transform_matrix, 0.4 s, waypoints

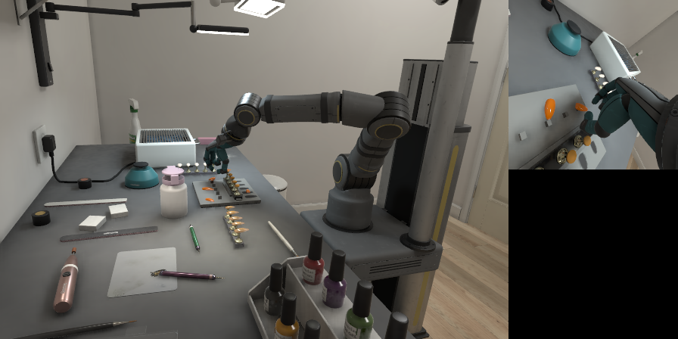R 453 -60 789, 1 -3 -100, 47 -88 3, 10, tips 15 24 91, 15 55 92, 5 36 62. Base. Camera 611 813 1093, -28 -91 -31, -96 28 4
matrix: 0.885 0.466 0.010 0.453 0.467 -0.884 -0.025 -0.060 -0.003 0.027 -1.000 0.789; gripper: 0.010; thumb: 0.015 0.024 0.091; index: 0.015 0.055 0.092; middle: 0.005 0.036 0.062
base: 0.000 0.000 0.000

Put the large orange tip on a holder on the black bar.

matrix: 0.885 0.466 0.010 0.465 0.466 -0.884 -0.025 -0.059 -0.003 0.027 -1.000 0.772
